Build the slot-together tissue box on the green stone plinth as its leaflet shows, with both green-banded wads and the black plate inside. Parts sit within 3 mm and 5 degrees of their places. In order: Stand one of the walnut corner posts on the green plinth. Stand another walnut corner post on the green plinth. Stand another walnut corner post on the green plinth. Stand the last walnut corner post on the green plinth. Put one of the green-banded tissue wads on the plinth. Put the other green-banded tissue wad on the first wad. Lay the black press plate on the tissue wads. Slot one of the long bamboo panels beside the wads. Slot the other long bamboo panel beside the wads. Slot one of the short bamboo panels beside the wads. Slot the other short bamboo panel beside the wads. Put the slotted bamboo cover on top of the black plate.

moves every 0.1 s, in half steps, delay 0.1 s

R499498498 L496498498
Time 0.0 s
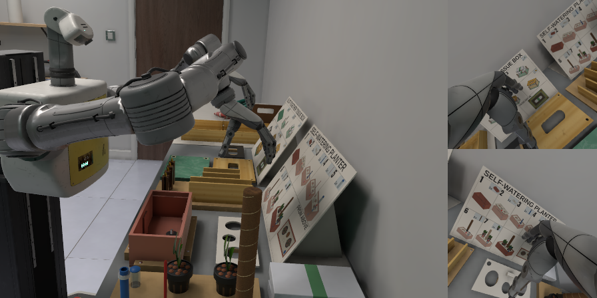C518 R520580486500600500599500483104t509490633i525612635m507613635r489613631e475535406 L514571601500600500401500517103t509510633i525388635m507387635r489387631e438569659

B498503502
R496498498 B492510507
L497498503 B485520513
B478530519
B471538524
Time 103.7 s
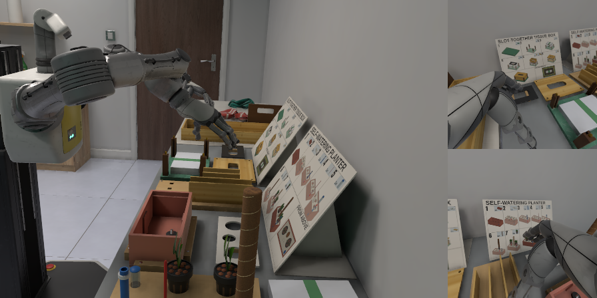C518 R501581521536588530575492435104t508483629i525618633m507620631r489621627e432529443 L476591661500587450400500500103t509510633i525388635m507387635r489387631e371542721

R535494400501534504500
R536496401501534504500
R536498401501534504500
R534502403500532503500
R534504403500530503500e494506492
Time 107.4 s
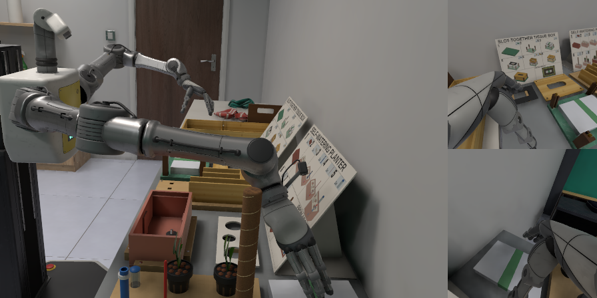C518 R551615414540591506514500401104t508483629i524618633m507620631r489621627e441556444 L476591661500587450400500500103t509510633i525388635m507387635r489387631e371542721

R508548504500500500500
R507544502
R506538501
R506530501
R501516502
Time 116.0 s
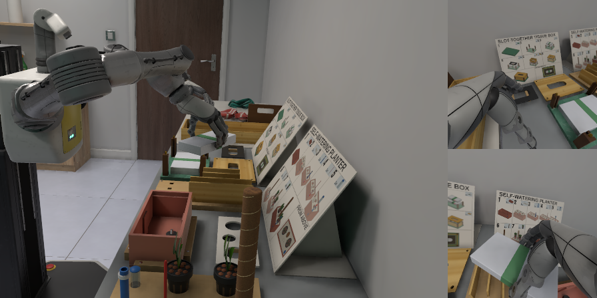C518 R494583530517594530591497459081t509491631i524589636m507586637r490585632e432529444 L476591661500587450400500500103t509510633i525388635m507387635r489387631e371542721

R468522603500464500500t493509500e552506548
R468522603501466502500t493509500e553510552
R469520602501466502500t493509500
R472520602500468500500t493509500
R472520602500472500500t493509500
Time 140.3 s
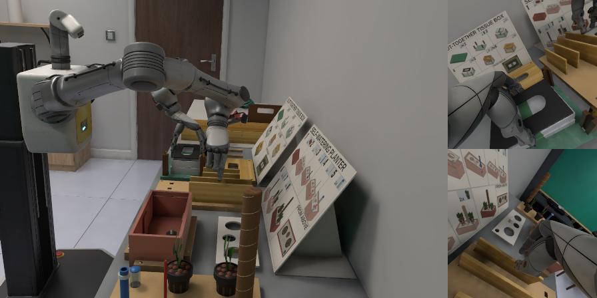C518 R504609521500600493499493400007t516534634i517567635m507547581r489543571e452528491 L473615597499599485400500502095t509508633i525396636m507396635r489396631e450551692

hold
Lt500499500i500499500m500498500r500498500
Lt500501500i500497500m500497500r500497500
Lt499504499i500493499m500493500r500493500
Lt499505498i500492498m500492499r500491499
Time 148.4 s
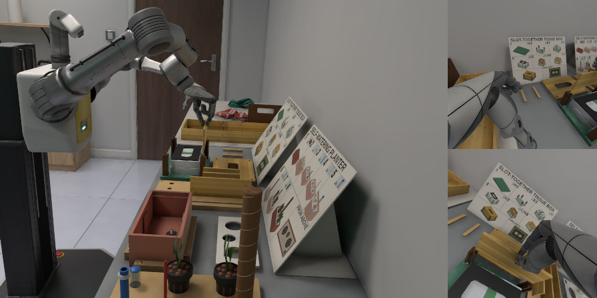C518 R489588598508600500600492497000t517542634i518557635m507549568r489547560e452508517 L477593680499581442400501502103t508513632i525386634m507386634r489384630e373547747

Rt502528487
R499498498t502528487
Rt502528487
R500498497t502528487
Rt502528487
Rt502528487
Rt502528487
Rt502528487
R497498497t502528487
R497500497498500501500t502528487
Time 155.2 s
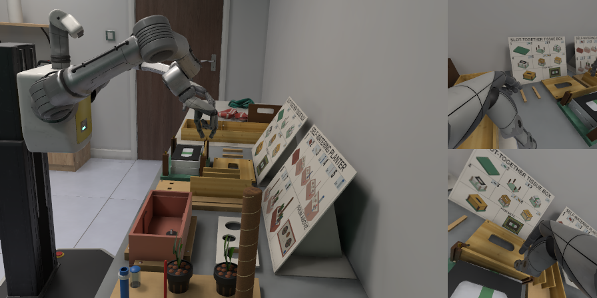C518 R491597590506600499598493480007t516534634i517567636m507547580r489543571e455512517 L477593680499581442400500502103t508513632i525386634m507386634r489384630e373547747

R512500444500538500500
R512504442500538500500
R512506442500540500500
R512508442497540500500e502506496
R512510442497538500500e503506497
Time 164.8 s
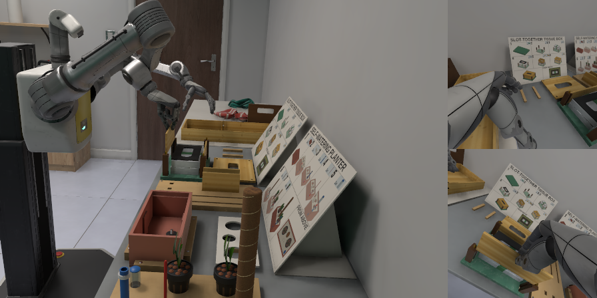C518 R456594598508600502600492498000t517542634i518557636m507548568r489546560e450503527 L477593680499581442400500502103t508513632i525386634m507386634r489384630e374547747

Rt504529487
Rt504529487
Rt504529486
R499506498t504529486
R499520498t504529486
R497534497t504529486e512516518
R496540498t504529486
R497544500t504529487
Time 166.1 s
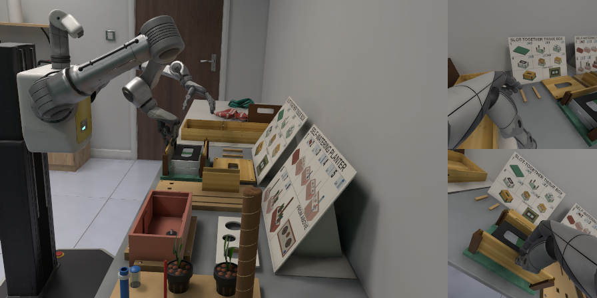C518 R456611598508600502600492498000t517542634i518557636m507548568r489546560e458513535 L477593680499581442400500502103t508513632i525386634m507386634r489384630e374547747

R497510497t504529486
R499504498t504529487
Rt504529487
Rt504529487
Rt504529486
Rt502515495i502484494
Rt500501500i500499500
Rt500499500i501500500
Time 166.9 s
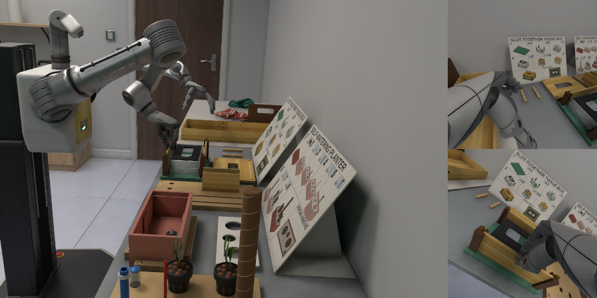C518 R456613598508600502600492498000t517541634i518558636m507548568r489546560e458514536 L477593680499581442400500502103t508513632i525386634m507386634r489384630e374547747

Ri501501500
Rt500500499
Rt500500499i500501499
Rt499496500i499505499m500500501r500500501
Rt499494500i498507499m500500502r500498505
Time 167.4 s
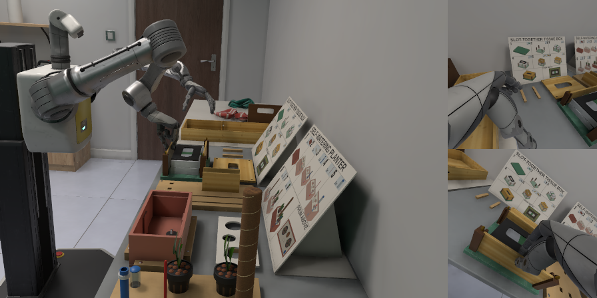C518 R456613598508600502600492498000t517539634i518560636m507548568r489546560e458514536 L477593680499581442400500502103t508513632i525386634m507386634r489384630e374547747

Rt499496501m500499507r500499506
Rt500499500i499502500m500499505r500499506
Rt500501500m500497505r500499506
Rt500501500m500498504
Rm500499504r500499503
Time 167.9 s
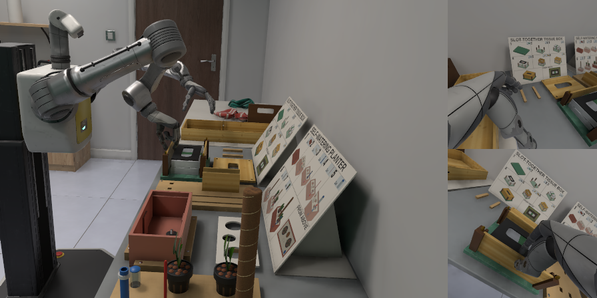C518 R456613598508600502600492498004t516535634i517566635m507545576r489544570e458514536 L477593680499581442400501502103t508513632i525386634m507386634r489384630e374547747

hold
Rm500501502
R497488497
R497470497
R497456497t500499500i500501500m499501501
R499448496
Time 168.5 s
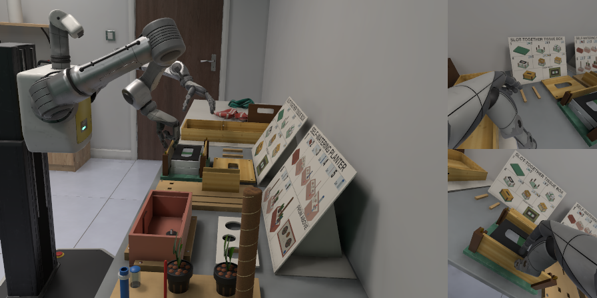C518 R456610598508600502600492498005t516535634i517566635m507546579r489543571e457512535 L477593680499581442400500502103t508513632i525386634m507386634r489384630e374547747

R502452490500506500500m500501501e479468474
R506462479500512500500e483476475
R510474468500520500500e489486473
R517484458500526500500e493494472
R522492451500532500500e497500474
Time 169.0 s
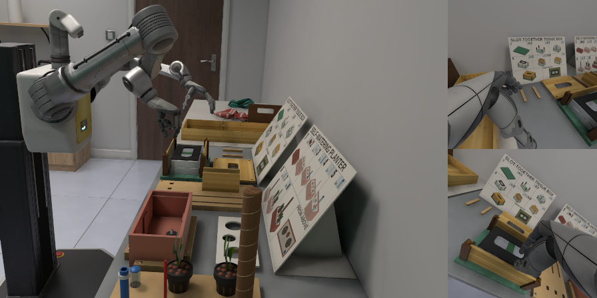C518 R458599593509600501599492487007t516534634i517567635m507547580r489543571e452505526 L477593680499581442400501502103t508513632i525386634m507386634r489384630e374547747

R527496447498536501500
R528502446498536501500
R531506449500536500500
R534508450500536500500
R535508451500536500500
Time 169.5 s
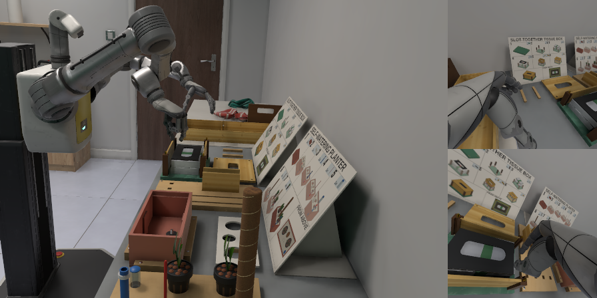C518 R465599581508600499591493459007t516534634i517567635m507547580r489543571e452507520 L477593680499581442400501502103t508513632i525386634m507386634r489384630e374547747

R535510451500538500500
R536510453498538501500
R539508453498536501500
R540510454499536498500e506514488
R540510454499536498500e505514491
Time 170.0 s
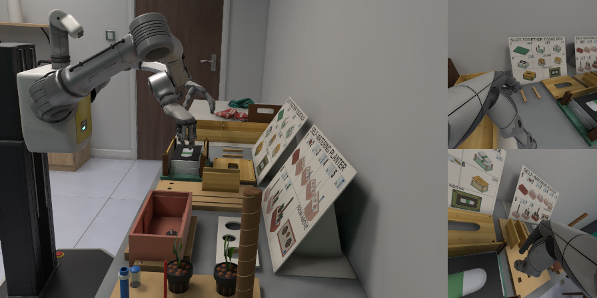C518 R475602568505600496572494431007t516534634i517567635m507547580r489543571e453511513 L477593680499581442400501502103t508513632i525386634m507386634r489384630e373547747

R542510456500536500500
R543510458500536500500
R544510459500536500500
R544510459500536500500
R544510459500536500500
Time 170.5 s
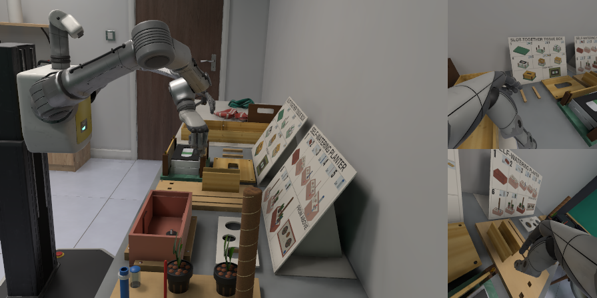C518 R487605557503600495545494411007t516534634i517567635m507547580r489543571e455516510 L477593680499581442400501502103t508513632i525386634m507386634r489384630e373547747

R545510461499536498500
R545510461499536498500
R544510465500534500500
R539508469500530500500
R531506475499524498500
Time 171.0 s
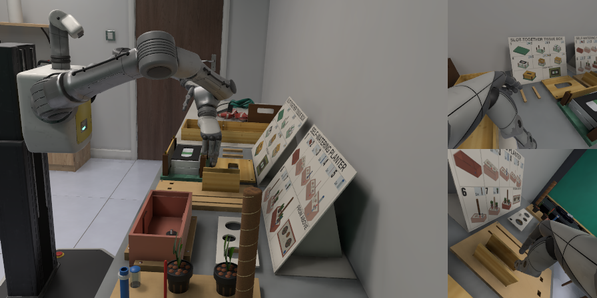C518 R500608546500600494510494401007t516534634i517567635m507547580r489543571e458524509 L477593680499581442400501502103t508513632i525386634m507386634r489384630e373547747

R522504480499518498500
R514502486500510500500
R505500493502504499500
hold
hold
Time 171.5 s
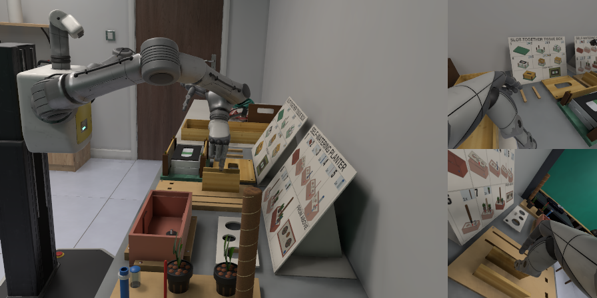C518 R505609543500600494498494400007t516534634i517567635m507547580r489543571e459526509 L477593680499581442400501502103t508513632i525386634m507386634r489384630e373547747

R498512501499500498500
R500526503
R500532500
R499528498
R499516498
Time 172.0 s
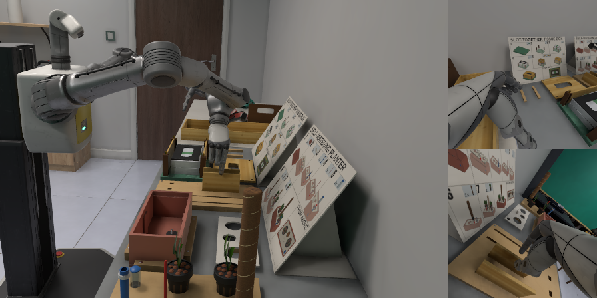C518 R505614543500600493498493400007t516534634i517567635m507547580r489543571e461529510 L477593680499581442400500502103t508513632i525386634m507386634r489384630e373547747

hold
R497500497500500500500
Rt500501500
Rt501505500i500497500
R499498498
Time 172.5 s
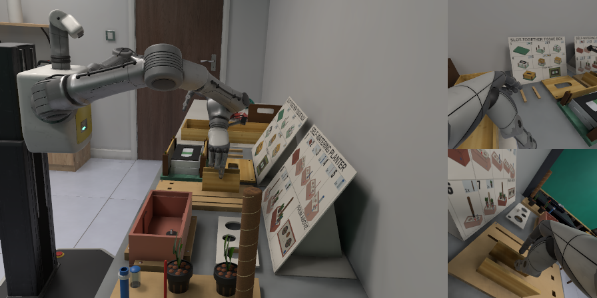C518 R505616543500600493498493400006t516535634i517567635m507547580r489543571e461530511 L477593680499581442400501502103t508513632i525386634m507386634r489384630e373547747

Rt501504500i500496500
Rt500504500i500496500
Ri500496500
Rt501504500i501496500
Rt500502500i500497500
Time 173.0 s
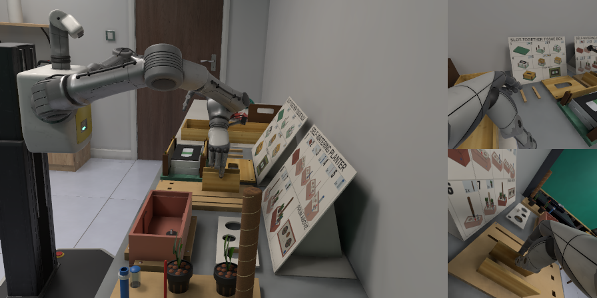C518 R505616543500600493498493400000t517541634i517561636m507547580r489543571e461530511 L477593680499581442400500502103t508513632i525386634m507386634r489384630e373547747

Rt501510496i502490496m500500499r500500499
Rt502521491i504479491m500500496r500500497
Rt504530485i506472485
Rt503528486m500500497r500500497
Rt503528487i502472485m500500497r500500497
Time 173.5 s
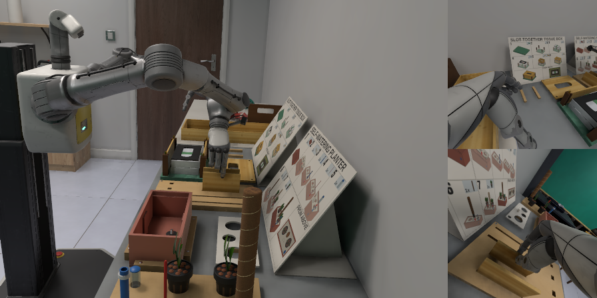C518 R505616543500600493498493400000t517544633i518559635m507547576r489543568e461530511 L477593680499581442400500502103t508513632i525386634m507386634r489384630e373547747

Rt503528487m500500497r500500497
Rt503528487m500500497r500500497
R499496498t503529486i505473486m500500497r500501497
R499480498t503529486m500500497r500501497
R497464497t503528487m500500497e493478503
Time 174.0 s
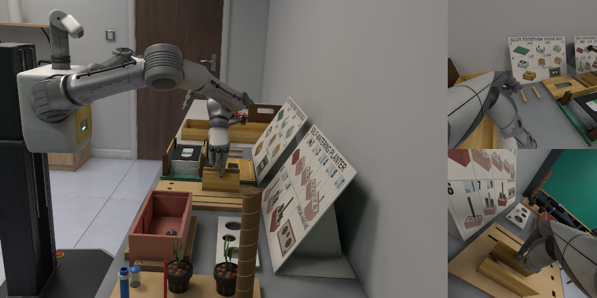C518 R505615543500600493498493400000t517543634i518559635m507547572r489544563e461530511 L477593680499581442400500502103t508513632i525386634m507386634r489384630e373547747

R496452498t504528487m500500497r500501498
R496446498t504528487m500501498
R491436502t504528487m500501498r500502499e487464503
R487428506t504528487e479446512
R476428509t504528487e477448513
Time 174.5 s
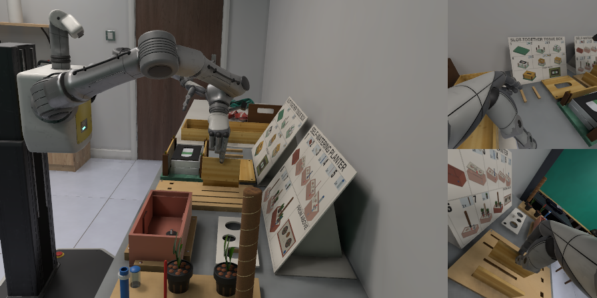C518 R504599544500600493498493400000t517543634i519559635m507549568r489546561e456518511 L477593680499581442400500502103t508513632i525386634m507386634r489384630e373547747

R467434514t504528487e476450515
R457446520t504528487e477450519
R446458526t504528487e481458518
R437468533t504528487
R430478541t504528487
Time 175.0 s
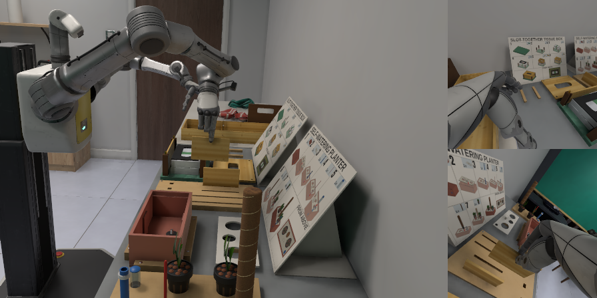C518 R492586551501600493498493400000t517543634i519559635m507549568r489546561e450506513 L477593680499581442400500502103t508513632i525386634m507386634r489384630e373547747

R426492552498500501500t504528487e488468546
R425500560t504528487e489468560
R432506568t504528487e501486561
R446512567t504528487e511502558
R466514556t504528487e514508553
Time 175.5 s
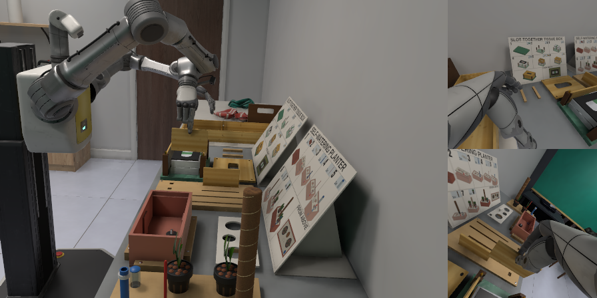C518 R475586565501600491499491400000t517543634i519559635m507549568r489547561e447500524 L477593680499581442400501502103t508513632i525386634m507386634r489384630e373547747

R481512541t504528487e513510541
R489506522t505528487
R495502507t505528487
Rt505528487
hold
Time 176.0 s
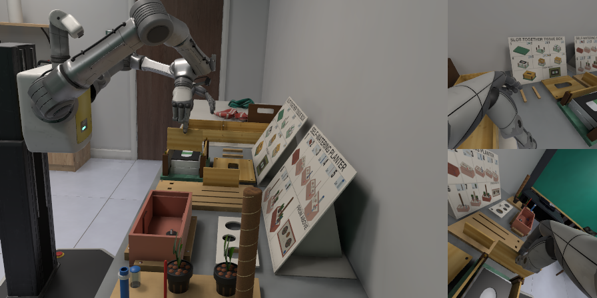C518 R472588573500600492498492400000t517543634i519559635m507549568r489547561e449501532 L477593680499581442400501502103t508513632i525386634m507386634r489384630e373547747

hold
R497500497502500499500
R496502495
R496502495502500499500
R497504497
R497506497
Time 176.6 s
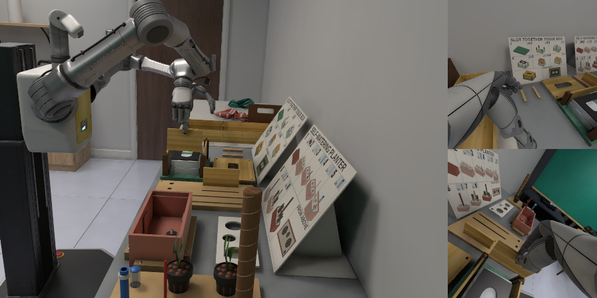C518 R472589573501600493498493400000t517543634i519559635m507549568r489547561e449501531 L477593680499581442400500502103t508513632i525386634m507386634r489384630e373547747

R499508498
R499510498
R499510498
R497510497
R497510497
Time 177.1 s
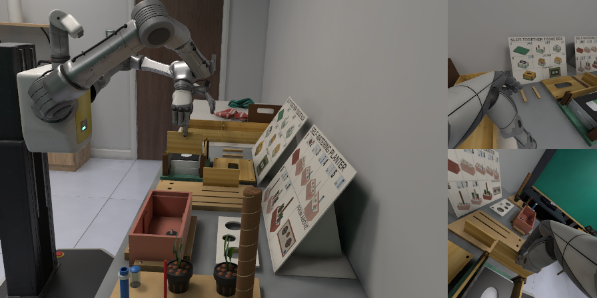C518 R472592573501600493498493400000t517543634i519559635m507549568r489547561e451502532 L477593680499581442400500502103t508513632i525386634m507386634r489384630e373547747

R497510497
R499508498
R499504498
hold
hold
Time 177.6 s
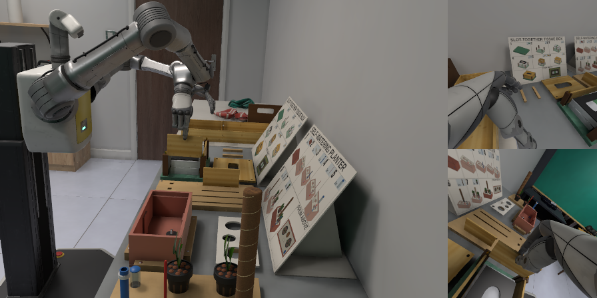C518 R472594573501600493498493400000t517543634i519559635m507549568r489547561e451504532 L477593680499581442400500502103t508513632i525386634m507386634r489384630e373547747

R497514497500500497500
R497528497
R497538497500500497500
R497542497
R496546498e517524517
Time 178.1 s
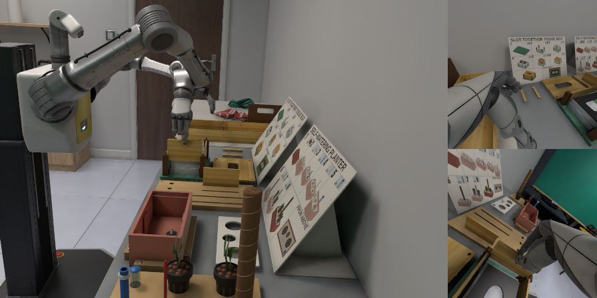C518 R472600573503600493498493400000t517543634i519559635m507549568r489547561e454508534 L477593680499581442400500502103t508513632i525386634m507386634r489384630e373547747

R499548498e515526519
R499540498
R499530498
R499518498
R497514497
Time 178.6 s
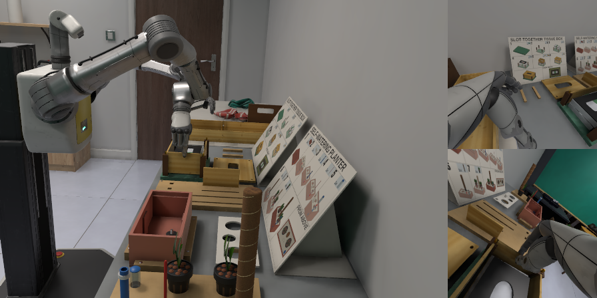C518 R472611573503600493498493400000t517543634i519559635m507549568r489547561e457512537 L477593680499581442400500502103t508513632i525386634m507386634r489384630e373547747

R497508497
hold
hold
Rt503515494i502486494
Rt500499500i500499500
Ri500501500
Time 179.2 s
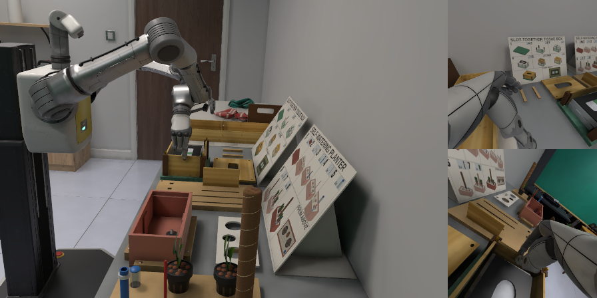C518 R472613573503600493498493400000t517543634i519560635m507549568r489547561e458513537 L477593680499581442400500502103t508513632i525386634m507386634r489384630e373547747

hold
Rt500500499i500500499
Rt500499500i500501500
Rt500497500i500503500
Ri499503500
Rt499497500m500500502r500499502
Rr500498505
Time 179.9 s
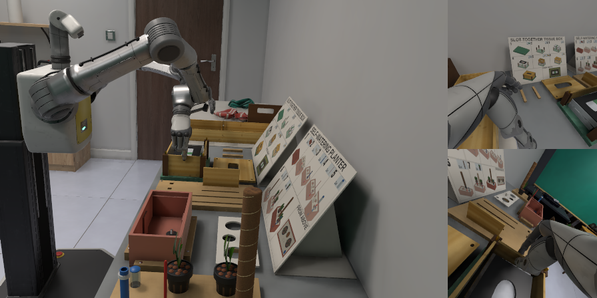C518 R472613573503600493498493400002t517538634i518564635m507548568r489546561e458513537 L477593680499581442400501502103t508513632i525386634m507386634r489384630e373547747

Rt499498500i499501500m500499507r500499506
Rm500499504r500499506
Rm500499507r500499505
Rt500499501m499500506r500499504
Rm499500506
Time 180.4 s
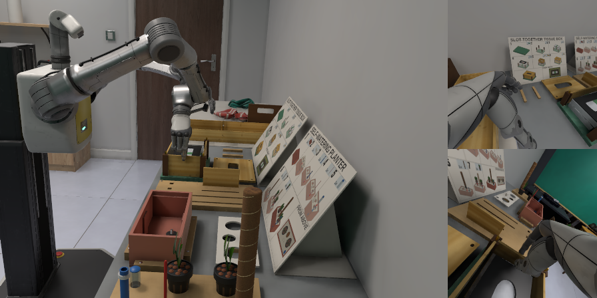C518 R472613573503600493498493400004t516536634i517565635m507547574r489544569e458513537 L477593680499581442400500502103t508513632i525386634m507386634r489384630e373547747

R499488498m500500502
R499472498m500500501
R497456497t500499500i500502501
R497448497
R501446492i500501500
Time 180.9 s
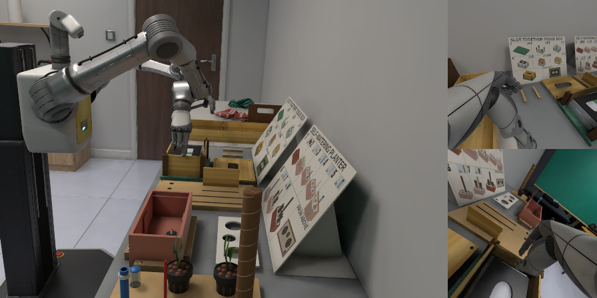C518 R472608573503600493498493400005t516535635i517566635m507547580r489544571e456510535 L477593680499581442400500502103t508513632i525386634m507386634r489384630e373547747

R506454482
R516466472
R529480463
R547496459e501504476
R563510457500500503500e511516481
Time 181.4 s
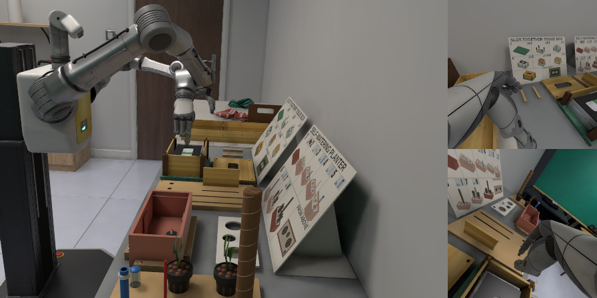C518 R477597566503600493498493400006t516534635i517567635m507547580r489544571e452506527 L477593680499581442400501502103t508513632i525386634m507386634r489384630e373547747

R574522458e518530488
R579532461e522538492
R579536467500500500500e524542501
R571536473
R556530480
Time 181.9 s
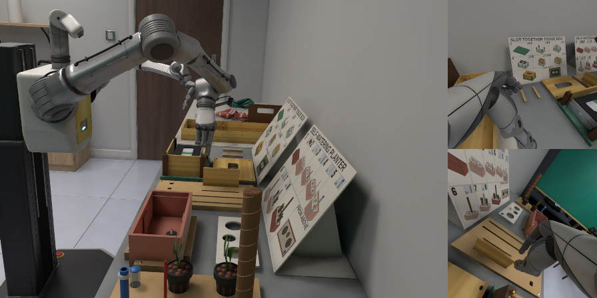C518 R497604557500600493498493400006t516534635i517567635m507547580r489544571e457515524 L477593680499581442400501502103t508513632i525386634m507386634r489384630e373547747

R540522483502500499500
R524514488
R509506495
hold
hold
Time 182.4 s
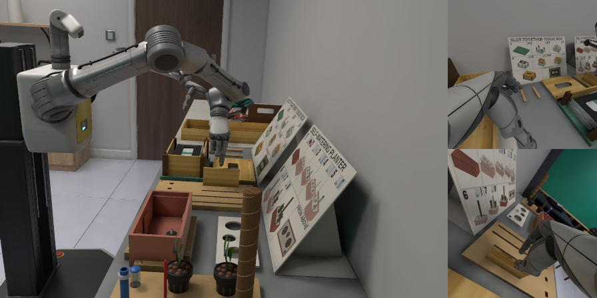C518 R505609554499600494498494400006t516534635i517567635m507547580r489544571e459518525 L477593680499581442400501502103t508513632i525386634m507386634r489384630e373547747

hold
R499512498499500498500
R502526499
R500532500
R499528498
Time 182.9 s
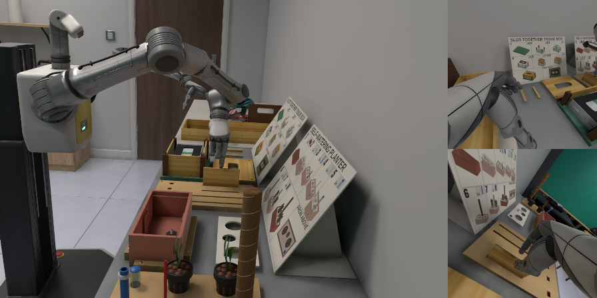C518 R506613554500600493498493400006t516534635i517567635m507547580r489544571e461521526 L477593680499581442400501502103t508513632i525386634m507386634r489384630e373547747

R497516497
hold
hold
Rt501503500i500499500
Rt501506500i500496500
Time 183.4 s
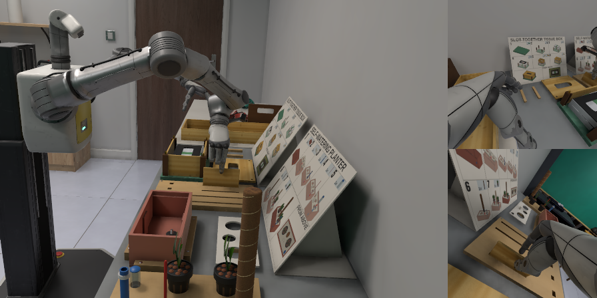C518 R505616554500600493498493400006t516535635i517567635m507547580r489544571e461522526 L477593680499581442400501502103t508513632i525386634m507386634r489384630e373547747

Rt501506500i500496500
Rt501505500i500495500
Rt501505500i500495500
Rt501505500i501495500
Rt501505498i501495498
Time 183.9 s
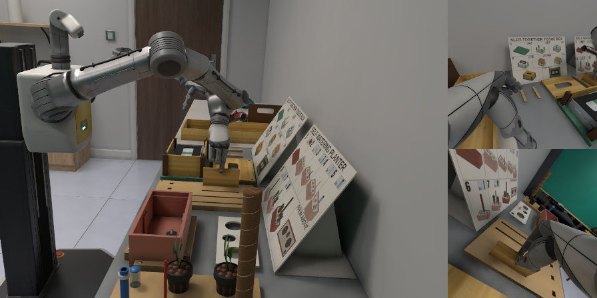C518 R505616554500600493498493400000t517542635i517561636m507547580r489544571e461522526 L477593680499581442400500502103t508513632i525386634m507386634r489384630e373547747

Rt502517493i503484493m500500498r500500498
Rt503527487i505474487m500500496r500500497
Rt503530485i505471485r500500497
Rt503529486i506471485m500500497r500500497
Rt503528486m500500497r500500497
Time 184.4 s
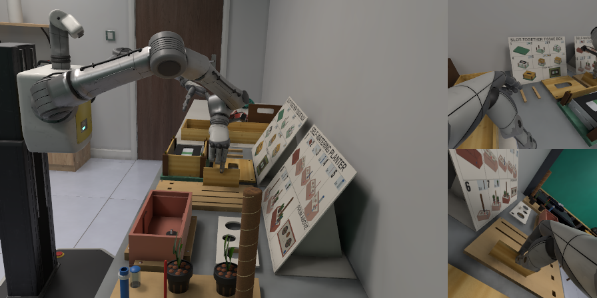C518 R505616554500600493498493400000t518544634i518560635m507547576r489544568e461522526 L477593680499581442400500502103t508513632i525386634m507386634r489384630e373547747

Rt503528486m500500497r500500497
Rt503528486m500500497r500500497
Rt503528486m500500497r500501497
R499496498t503528486m500500497r500501497
R499482498t503528486m500500497
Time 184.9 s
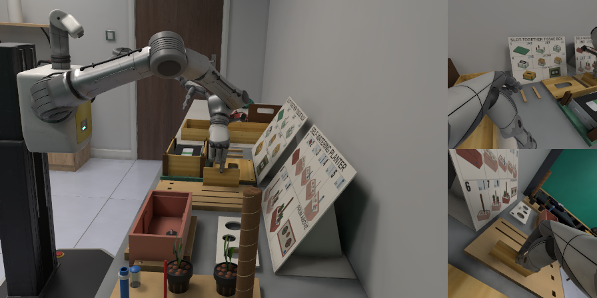C518 R505616554500600493498493400000t518544634i517560635m507548572r489544563e461522526 L477593680499581442400500502103t508513632i525386634m507386634r489384630e373547747

R497466500t503528487m500500497r500501498
R496454498t503528487m500501498
R496448498t503528487m500501498r499502499
R496438501t503528486
R497428505t503528486e482464507
